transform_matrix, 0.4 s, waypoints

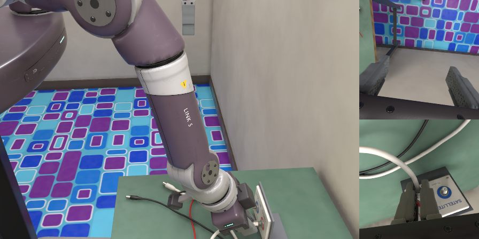R 563 -251 860, 48 21 -85, -9 98 20, 11. L 447 171 1119, 0 0 -100, 0 100 0, 94. Base. Camera 450 -712 1410, -3 83 -55, 100 2 -1
right matrix: -0.873 -0.088 0.479 0.563 0.019 0.976 0.215 -0.251 -0.486 0.197 -0.851 0.860; gripper: 0.011
left matrix: -1.000 0.000 -0.002 0.447 0.000 1.000 0.000 0.171 0.002 0.000 -1.000 1.119; gripper: 0.094
base: 0.000 0.000 0.000

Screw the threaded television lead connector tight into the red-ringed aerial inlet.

right matrix: -0.886 -0.066 0.459 0.565 0.264 0.742 0.616 -0.251 -0.382 0.667 -0.640 0.860; gripper: 0.008
left matrix: -1.000 0.000 -0.001 0.447 0.000 1.000 0.000 0.171 0.001 0.000 -1.000 1.119
base: 0.000 0.000 -0.001
